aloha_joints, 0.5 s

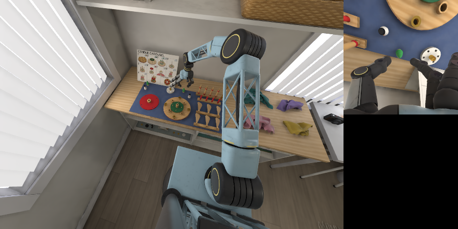R joints -8 56 23 78 -21 50 -69, 795 314 109, -2 5 -100, -25 97 5, 50, tips 0 -37 176, 30 125 157, 0 35 178, -30 125 157. Torso joints 524. Base. Camera 6 221 899, 49 13 -86, 26 -96 0
[-0.142, 0.983, 0.406, 1.365, -0.370, 0.870, -1.206, 0.33, 0.000, -0.037, 0.176, 0.030, 0.125, 0.157, 0.000, 0.035, 0.178, -0.030, 0.125, 0.157, 0.524, 0.000, 0.000, 0.000]

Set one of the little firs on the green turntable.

[-0.143, 1.000, 0.403, 1.351, -0.378, 0.860, -1.216, 0.33, 0.000, -0.038, 0.176, 0.030, 0.125, 0.157, 0.000, 0.036, 0.178, -0.030, 0.125, 0.157, 0.524, 0.000, 0.000, 0.000]
